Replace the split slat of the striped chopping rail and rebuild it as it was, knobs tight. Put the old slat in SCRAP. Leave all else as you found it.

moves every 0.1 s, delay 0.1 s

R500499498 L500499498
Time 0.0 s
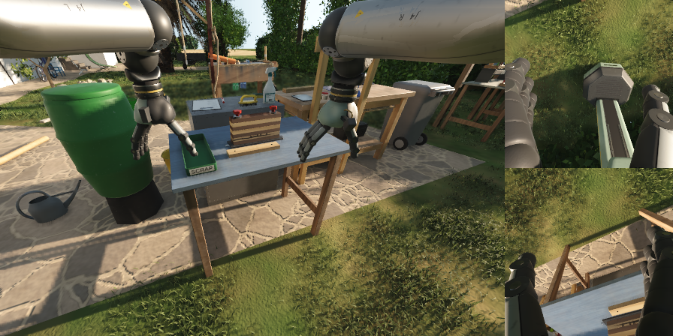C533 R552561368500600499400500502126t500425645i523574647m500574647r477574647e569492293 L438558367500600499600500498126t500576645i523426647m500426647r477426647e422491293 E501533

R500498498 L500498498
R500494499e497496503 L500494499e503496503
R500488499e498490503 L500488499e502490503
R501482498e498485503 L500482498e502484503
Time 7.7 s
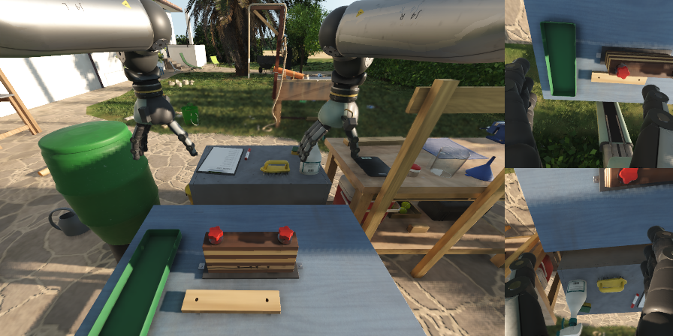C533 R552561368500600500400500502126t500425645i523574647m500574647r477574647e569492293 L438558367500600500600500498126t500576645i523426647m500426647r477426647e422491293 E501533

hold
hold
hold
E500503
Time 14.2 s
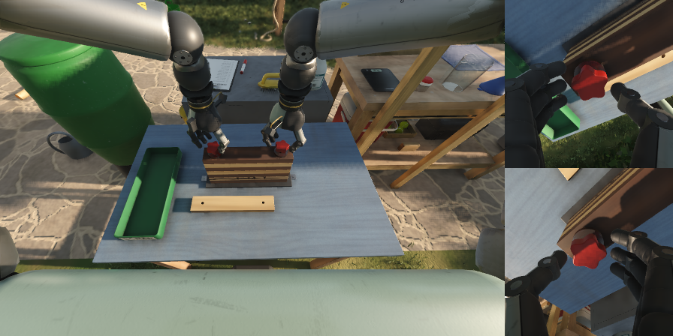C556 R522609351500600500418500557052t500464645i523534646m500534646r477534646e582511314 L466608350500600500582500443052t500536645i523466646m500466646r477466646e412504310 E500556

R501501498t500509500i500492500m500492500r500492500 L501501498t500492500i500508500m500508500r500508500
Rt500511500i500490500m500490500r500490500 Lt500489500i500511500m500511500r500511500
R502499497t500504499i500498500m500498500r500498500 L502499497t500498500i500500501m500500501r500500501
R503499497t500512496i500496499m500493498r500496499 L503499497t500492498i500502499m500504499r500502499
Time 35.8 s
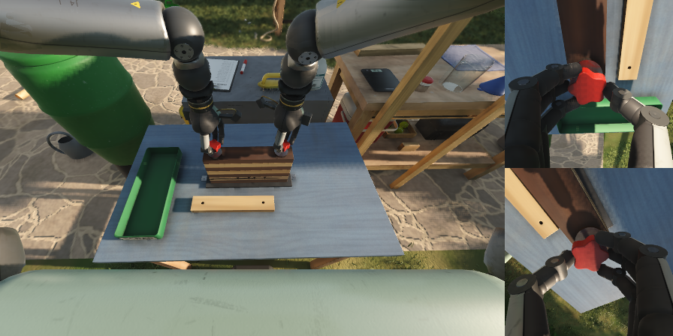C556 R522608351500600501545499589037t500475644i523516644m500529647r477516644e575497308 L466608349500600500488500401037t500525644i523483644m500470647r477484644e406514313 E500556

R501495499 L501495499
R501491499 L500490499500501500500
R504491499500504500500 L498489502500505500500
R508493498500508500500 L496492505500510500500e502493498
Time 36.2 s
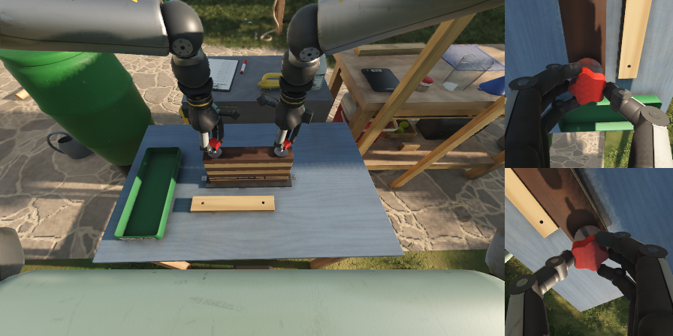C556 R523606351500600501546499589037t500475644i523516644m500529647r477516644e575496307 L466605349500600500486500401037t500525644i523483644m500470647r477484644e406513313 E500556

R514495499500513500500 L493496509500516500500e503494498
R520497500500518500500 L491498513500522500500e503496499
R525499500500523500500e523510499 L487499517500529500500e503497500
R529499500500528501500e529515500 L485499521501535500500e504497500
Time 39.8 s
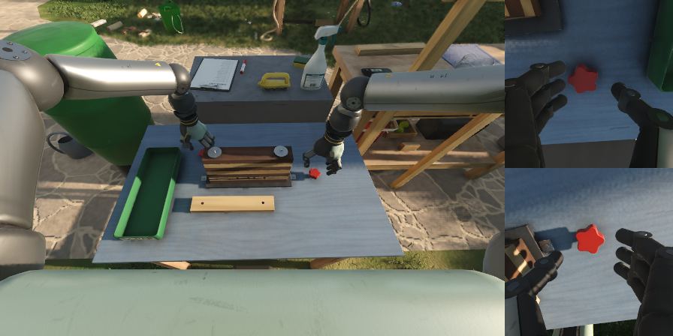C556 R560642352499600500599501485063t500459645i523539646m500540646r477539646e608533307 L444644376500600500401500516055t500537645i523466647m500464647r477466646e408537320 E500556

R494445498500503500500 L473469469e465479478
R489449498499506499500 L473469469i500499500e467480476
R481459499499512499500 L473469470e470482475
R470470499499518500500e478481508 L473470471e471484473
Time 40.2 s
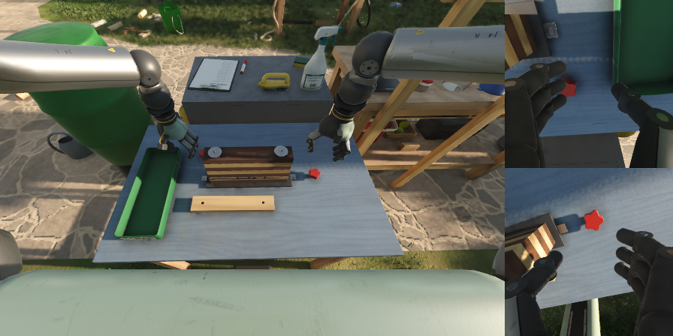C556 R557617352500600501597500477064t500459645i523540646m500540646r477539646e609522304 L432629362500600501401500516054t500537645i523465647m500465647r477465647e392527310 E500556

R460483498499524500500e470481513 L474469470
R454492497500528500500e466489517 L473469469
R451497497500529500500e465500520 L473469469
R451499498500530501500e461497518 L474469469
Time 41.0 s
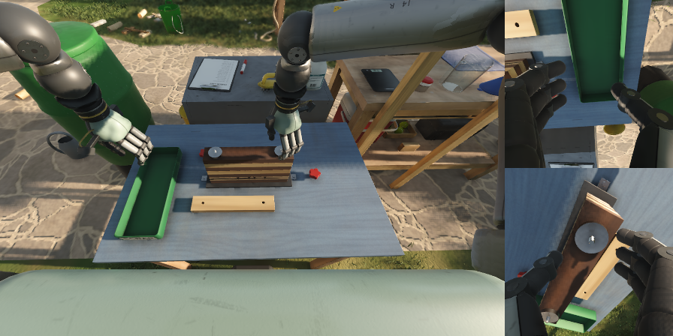C556 R517610351500600500547500412064t500459645i523540646m500540646r477539646e581514316 L409603336500600501401500516054t500537645i523465647m500465647r477465647e367519280 E500556

R458499498500527500500e461501507 L490485486e496494487
R466500498500523500500e468506507 L496492492e499496495
R474502499500518501500e476508505 L499496497e501496500
R483505499500512501500
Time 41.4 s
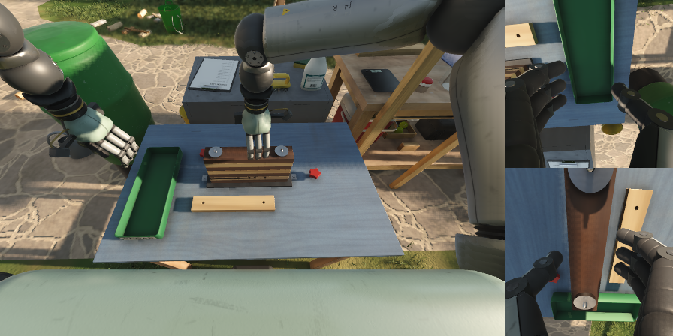C556 R501611351501600500514500401064t500459645i523540646m500540646r477539646e565515320 L405598332500600501401500516054t500537645i523465647m500465647r477465647e364517272 E500556

R491507498500506500500
R497507498501503500500
R500504499
R501501499
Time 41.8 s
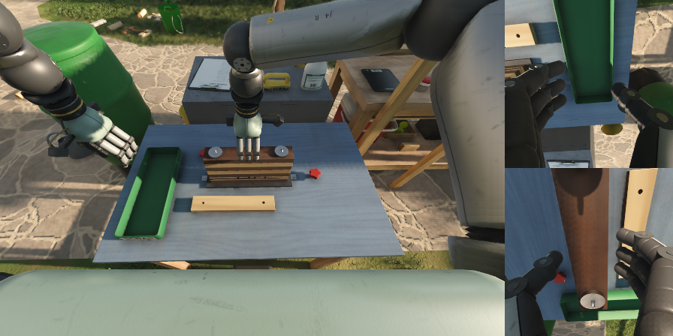C556 R495614350500600500501500400064t500459645i523540646m500540646r477539646e560517321 L405598331500600500401500516054t500537645i523465647m500465647r477465647e364516272 E500556

hold
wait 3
L501498499
L501498500
hold
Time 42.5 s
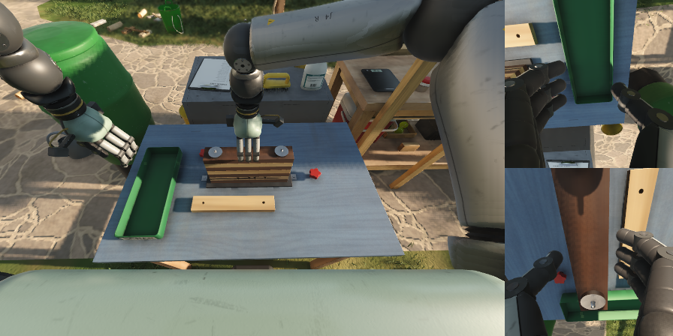C556 R495614350500600500502500400064t500459645i523540646m500540646r477539646e560518321 L405598331500600500401500516054t500537645i523465647m500465647r477465647e364516272 E500556

hold
hold
R501502499
R501506499t500502500i500498500m500498500r500498500
R501512499t500505500i500495500m500495500r500495500
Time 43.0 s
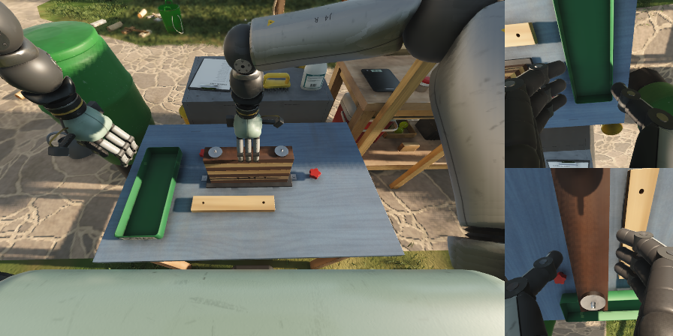C556 R495614351500600500502500400064t500459645i523540646m500540646r477539646e560518321 L405598332500600500401500516054t500537645i523465647m500465647r477465647e365516272 E500556

R501515500i500491500m500491500
R501513499t500505500i500495500m500495500r500495500
R501508499t500505500i500495500m500495500r500495500
R501504499t500500499i500501500m500501500r500495500
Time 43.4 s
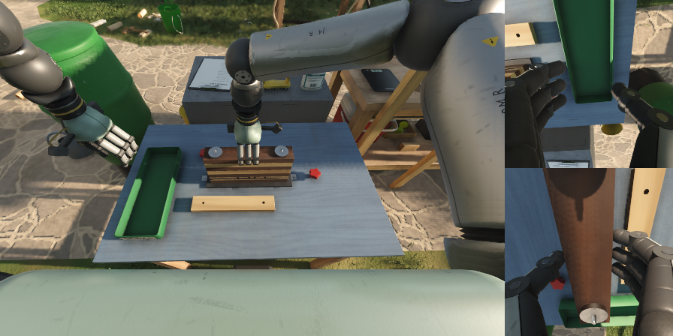C556 R495620351500600500502500400054t500462645i523534647m500534647r477535646e559521322 L405598332500600500401500516054t500537645i523465647m500465647r477465647e365516272 E500556

Rt500506499i500497500m500497500r500498500
Rt500520495i500490498m500490498r500492498
Rt500531491i500483497m500484497r500485497
R501499499t500533489i500482496m500482496r500483496
R501494499t500533488i500481495m500481495r500482496
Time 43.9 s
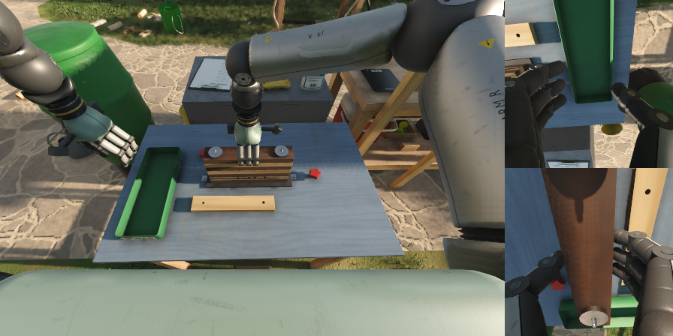C556 R495621351500600500502500400051t500465644i523533646m500533646r477533646e559522323 L405598332500600500401500516054t500537645i523465647m500465647r477465647e365516272 E500556

R501487498
R501476498m500481496
R501469498
R501471495e499479492
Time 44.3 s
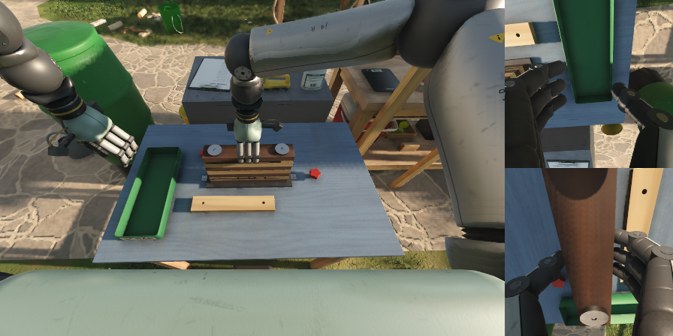C556 R495616350500600500502500400050t500466644i523533646m500533646r477533646e559519321 L405598332500600500401500516054t500537645i523465647m500465647r477465647e365516271 E500556

R501478490e499478491
R502488478e503485494
R502496467e508494497
R502499456e510497498
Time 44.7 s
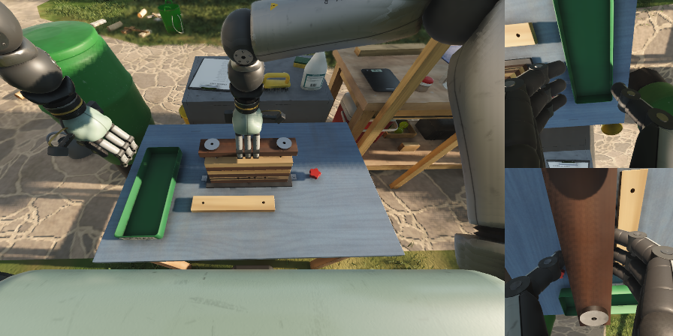C556 R495608346500600500502500400050t500466644i523533646m500533646r477533646e561511318 L405598332500600500401500516054t500537645i523465647m500465647r477465647e365516272 E500556

R502498450e509497498
R502497447e506498499
R502499447e502499499
R502502447e498500500
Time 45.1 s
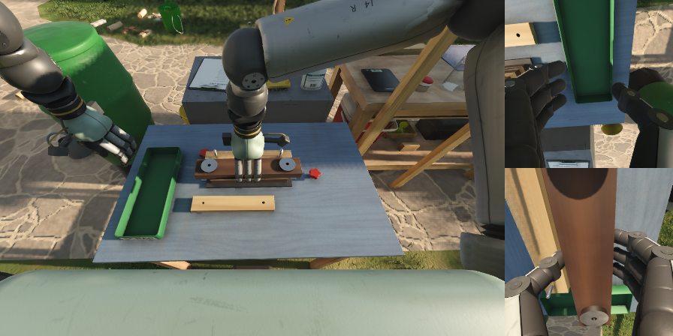C556 R495608325500600501502501400050t500466644i523533646m500533647r477533646e565510318 L405598332500600500401500516054t500537645i523465647m500465647r477465647e364516272 E500556

R502506448e494502502
R502517453e488509505
R502528460e483518508
R502539473e481526511
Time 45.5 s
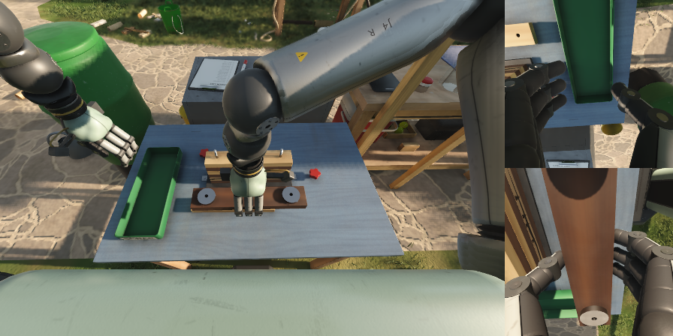C556 R496612304500600501502501400050t500466644i523533646m500533647r477533646e562511319 L405598332500600500401500516054t500537645i523465647m500465647r477465647e365516272 E500556

R501545486e483533512 L501499499
R501549494e485536511
R501549497e490542510
R501547499
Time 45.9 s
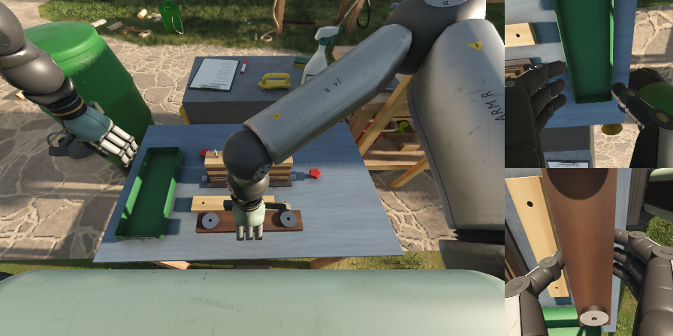C556 R496629296500600500502500400050t500466644i523533646m500533647r477533646e554525324 L405598332500600500401500516054t500537645i523465647m500465647r477465647e365516272 E500556

R501543499500500500500
R501535499
R501525499t500525493i500485497m500485497r500486497
R501515499t500509498i500495499m500495499r500495499
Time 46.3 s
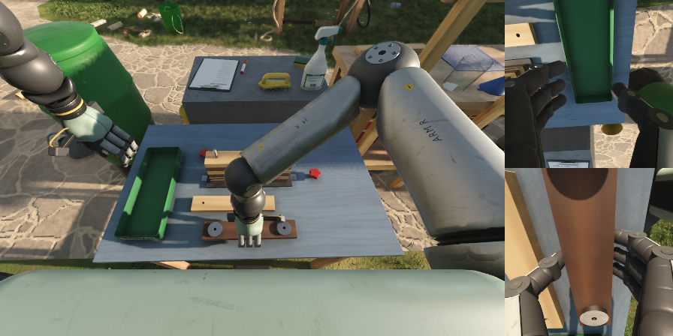C556 R496652296500600500502500400050t500466644i523533646m500533647r477533646e551541326 L405598332500600500401500516054t500537645i523465647m500465647r477465647e365516272 E500556

R501508499t500499500i500501500m500501500r500501500
R501502499
Ri500501500m500501500r500501500
Rt500500499i500501500m500501500r500501500
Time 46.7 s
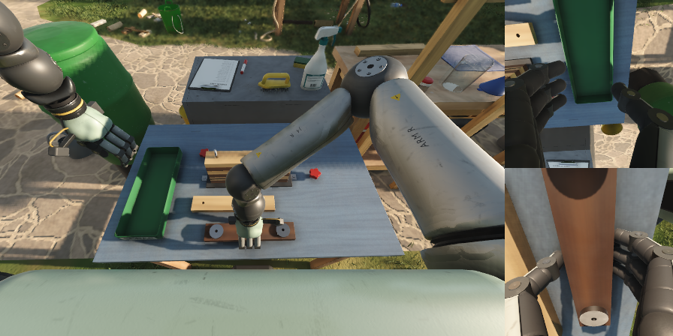C556 R496657296500600500502500400054t500463644i523534646m500534647r477535646e550545326 L405598332500600500401500516054t500537645i523465647m500465647r477465647e365516272 E500556

Rt500498500i500503500m500503500r500503500
Rt500495500i500505500m500505500r500505500
Rt500495500
R501497499
R501493499t500499500
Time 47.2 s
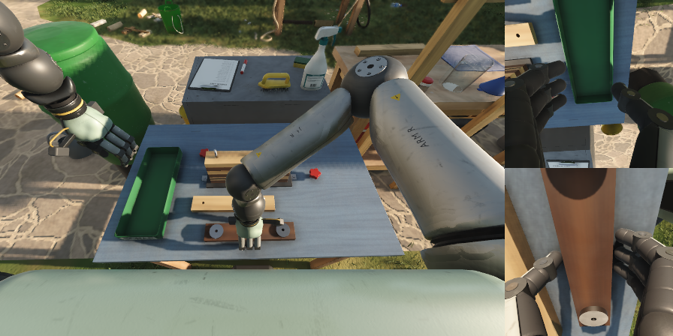C556 R496656296500600500502500400062t500459644i523539646m500539647r477539646e550545326 L405598332500600500401500516054t500537645i523465647m500465647r477465647e365516272 E500556

R501485499
R501474499t500500501
R501463500
R501455499e507465496
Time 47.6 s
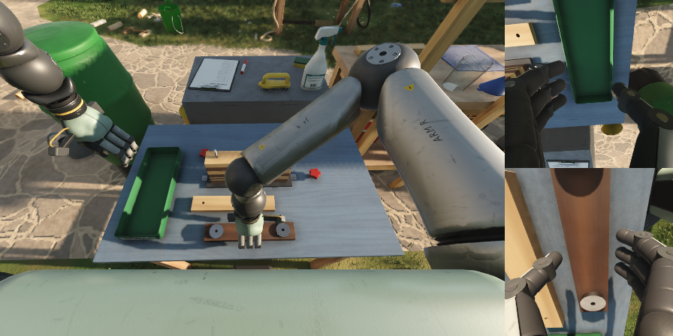C556 R496648296500600500502500400064t500458645i523539646m500539647r477540646e551541326 L405598332500600500401500516054t500537645i523465647m500465647r477465647e365516272 E500556

R501451502e510462494
R500451508e515465493
R500455517e518469492
R501463529e519475492
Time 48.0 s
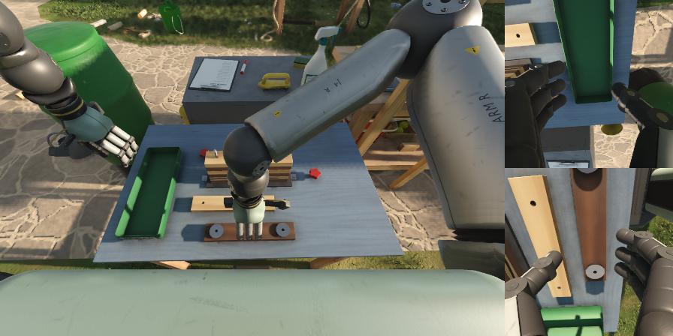C556 R496627299500600500502500400064t500458645i523539646m500540647r477540646e556525324 L405598332500600500401500516054t500537645i523465647m500465647r477465647e365516272 E500556

R500475539e515484494
R500486547
R500494549
R500498550
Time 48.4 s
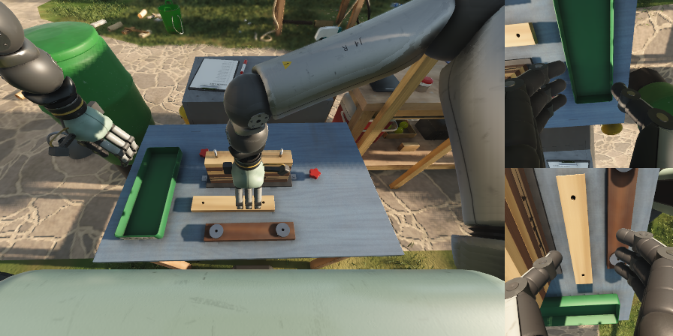C556 R496618317500600500502500400064t500458645i523539646m500540647r477540646e563517321 L405598332500600500401500516054t500537645i523465647m500465647r477465647e364516272 E500556

R500499549
R500500549
R500500546
R500502539e488502501
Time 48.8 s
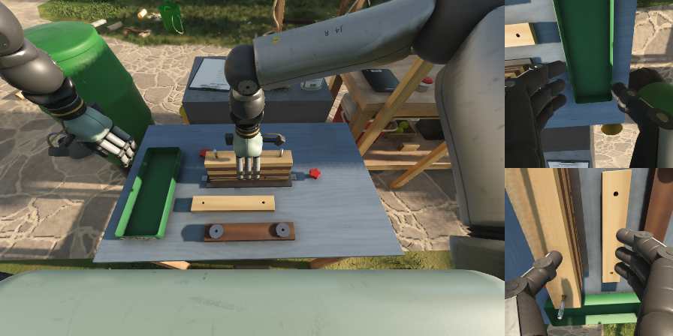C556 R495618337500600499502499400064t500458645i523539646m500540647r477540646e563518321 L405598332500600500401500516054t500537645i523465647m500465647r477465647e364516272 E500556

R500508528t500503500i500497500m500497500r500497500
R500517517t500507500i500495500m500493500r500493500
R501520506t500510500m500495500r500495500
R502517501t500505500i500495500m500495500r500495500
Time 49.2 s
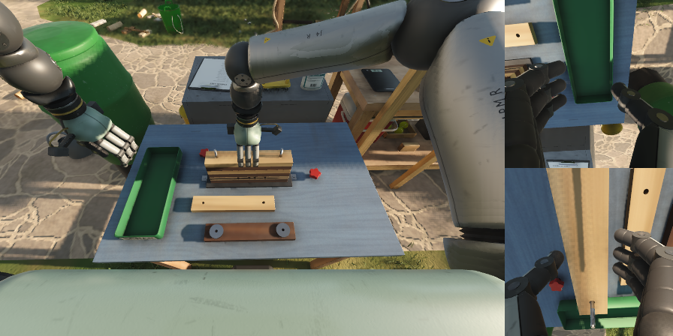C556 R495622350500600499502499400059t500460645i523537646m500537647r477537646e558521322 L405598332500600500401500516054t500537645i523465647m500465647r477465647e365516272 E500556

R501510499t500499500i500495500m500495500r500495500
Rt500504499i500498500m500498500r500498500
R501501499t500519496i500493499m500493499r500493499
R501500499t500532490i500488497m500487497r500488497
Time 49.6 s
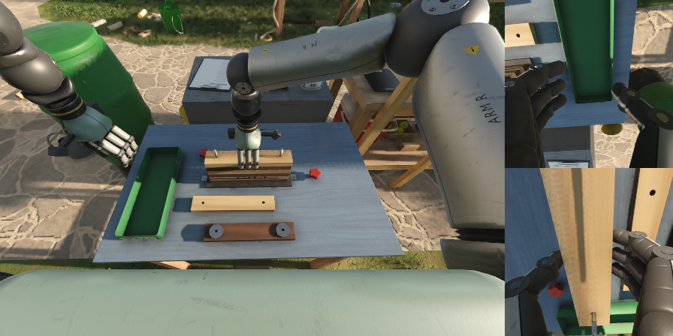C556 R495627351500600500502500400053t500463645i523533647m500533647r477533646e558524323 L405598332500600500401500516054t500537645i523465647m500465647r477465647e364516272 E500556

Rt500535487i500484496m500483496r500484496
R501497499t500535487i500482496m500482496r500482496
R501492499t500534488m500481496
R501482499
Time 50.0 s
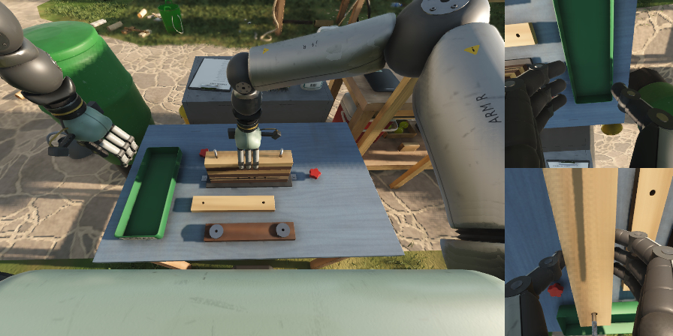C556 R495626351501600500502500400050t500466644i523533646m500534647r477534646e558524323 L405598332500600500401500516054t500537645i523465647m500465647r477465647e365516272 E500556

R501469498
R501462498
R501462500
R503469506
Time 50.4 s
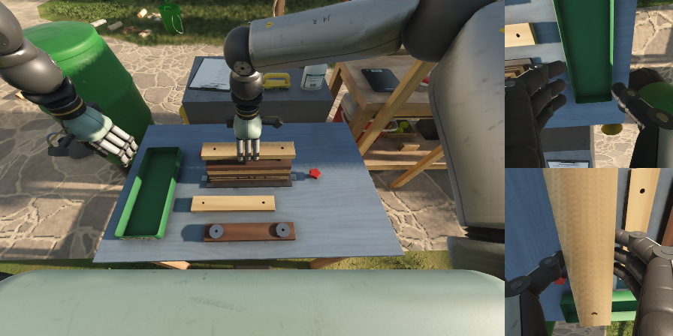C556 R495613351500600500502500400050t500466644i523533646m500533647r477534646e559518321 L405598332500600500401500516054t500537645i523465647m500465647r477465647e364516272 E500556

R505481516
R508492527e491497499
R511500539e485503501
R512510544e481512504
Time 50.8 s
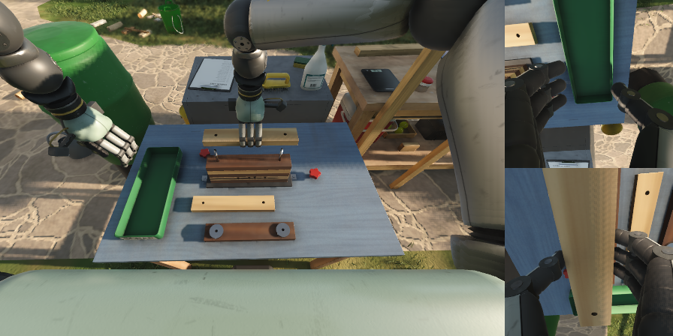C556 R497607360500600500502500400050t500466644i523533646m500533647r477534646e558513320 L405598332500600500401500516054t500537645i523465647m500465647r477465647e365516272 E500556

R512522542e479521507
R509533532
R507544519
R504549508
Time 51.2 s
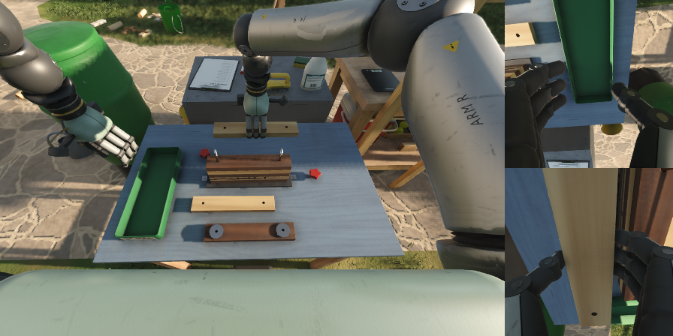C556 R502619377500600499502499400050t500466644i523533646m500533647r477534646e550521322 L405598332500600500401500516054t500537645i523465647m500465647r477465647e365516272 E500556

R502551502
R501552499
R501549498
R501543498
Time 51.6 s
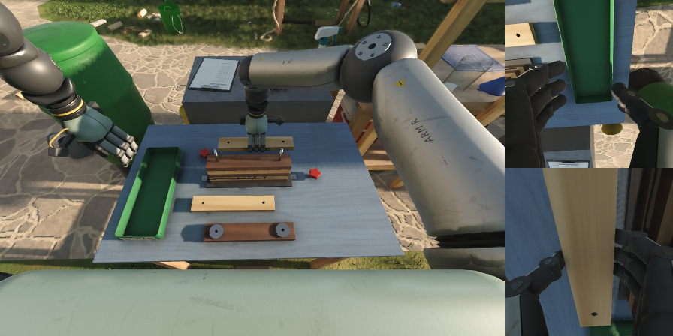C556 R502642378501600499502499400050t500466644i523533646m500533647r477534646e547536325 L405598331500600500401500516054t500537645i523465647m500465647r477465647e364516272 E500556

R501533499
R501523498t500519495i500490498m500489498r500490498
R501513498t500502500i500499500m500499500r500499500
R501506499t500499500i500501500m500501500r500501500
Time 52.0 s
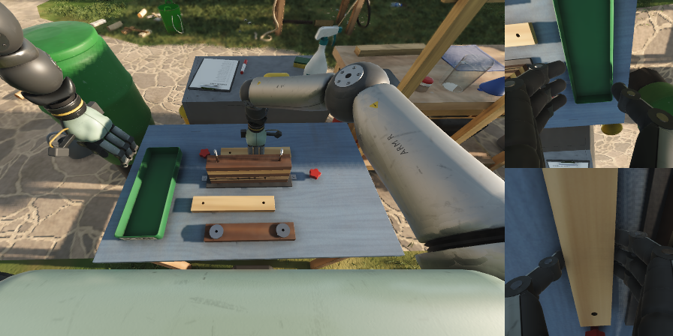C556 R502656378500600500502500400050t500466644i523534646m500534647r477534646e544547325 L405598331500600500401500516054t500537645i523465647m500465647r477465647e365516271 E500556

R501501499
Rt500500499i500501500m500501500r500501500
Ri500501500m500501500r500501500
Rt500497500i500504500m500505500r500504500
Rt500494500i500505500r500505500
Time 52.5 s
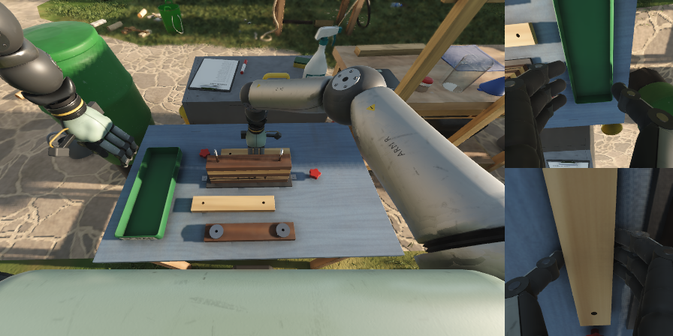C556 R502657378500600500502500400055t500463644i523536646m500536647r477536646e544549325 L405598331500600500401500516054t500537645i523465647m500465647r477465647e365516272 E500556

Ri500504500r500504500
R501494498t500497500i500502500r500502500
R501488498
R502477498
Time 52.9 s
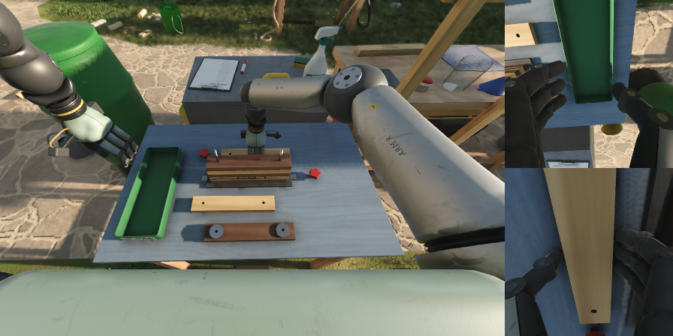C556 R502655378500600500502500400064t500459644i523540646m500540647r477540646e544548325 L405598332500600500401500516054t500537645i523465647m500465647r477465647e365516272 E500556

R502466498
R500456497
R500450494
R498450485
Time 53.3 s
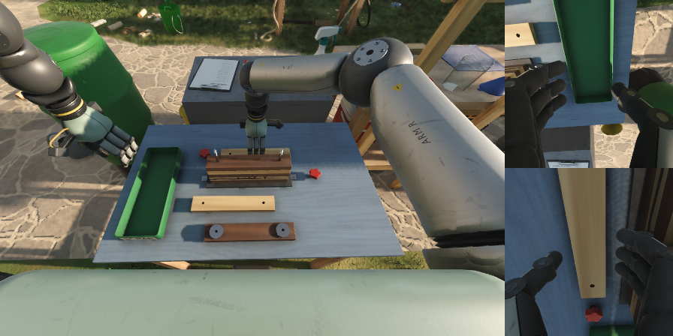C556 R502639377500600500502500400064t500459644i523540646m500540647r477540646e547539325 L405598331500600500401500516054t500537645i523465647m500465647r477465647e364516272 E500556

R495457474
R492468463
R490481455
R490493455
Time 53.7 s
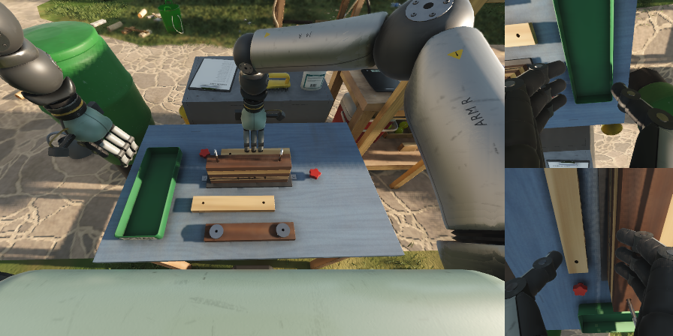C556 R499623365500600501502501400064t500459644i523540646m500540647r477540646e555525323 L405598332500600500401500516054t500537645i523465647m500465647r477465647e364516272 E500556

R492503462t500501500i500499500m500499500r500499500
R495515475t500505500i500495500m500495500r500495500
R498524486t500508500i500492500m500492500r500492500
R500523493t500505500i500495500m500495500r500495500
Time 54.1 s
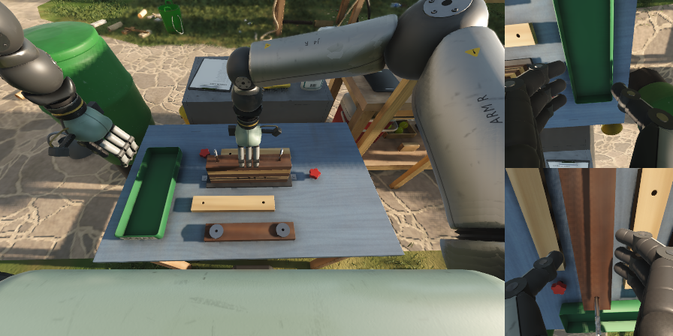C556 R495626352501600500501500400059t500461644i523537646m500538647r477538646e559525324 L405598332500600500401500516054t500537645i523465647m500465647r477465647e365516272 E500556

R500516498t500505500i500495500m500495500r500495500
R501508499i500498500m500498500r500498500
Rt500517497i500492499m500491499r500492499
Rt500529492i500486497m500485497r500486498
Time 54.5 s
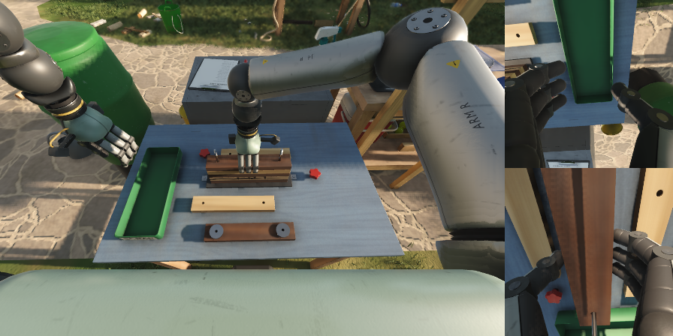C556 R495632351500600500502500400053t500463645i523534647m500534647r477534646e558530325 L405598332500600500401500516054t500537645i523465647m500465647r477465647e365516272 E500556

Rt500534488i500482496m500482496r500483496
R501499499t500534488i500481496m500481496r500481496
R501495499m500480495
R501488499e499491498
R501475499e501483496
